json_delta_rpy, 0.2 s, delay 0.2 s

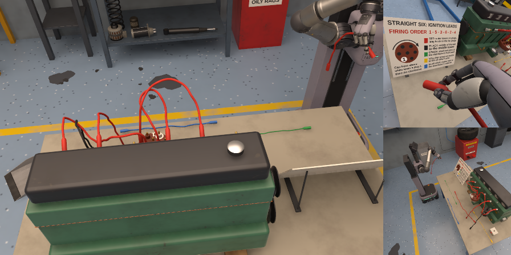R 405 -234 398, 22 31 -92, 58 -80 -13, 0, tips 18 36 103, 18 56 108, 5 28 62, -8 29 82. Base. Camera 1381 -930 1102, -69 4 -72, 10 99 -4

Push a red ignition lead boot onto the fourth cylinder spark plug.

{"base": {"forward": 4.5, "left": -42.3, "turn_left": 0.0}}
